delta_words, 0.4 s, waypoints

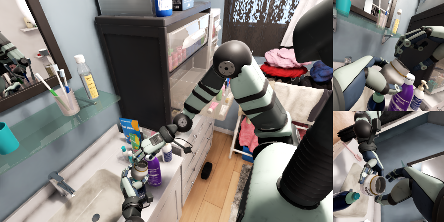R -120 524 407, -50 86 3, -72 -39 -58, 52, tips 13 7 105, 20 73 106, 5 72 105, -9 35 48. L -143 575 387, 37 30 88, 86 24 -45, 56, tips 12 -6 105, 20 -75 105, 6 -74 105, -9 -36 46. Camera 774, -4 60 80, 100 7 0

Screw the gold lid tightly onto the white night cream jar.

R right 46 up 64 away 56 tipnear 9 ccw 3 tipright 10 open 28t500485499i500514499m500515500r500498507 L right 1 up 2 tipaway 0 close 15t503466493i499518499m500518497r500500500
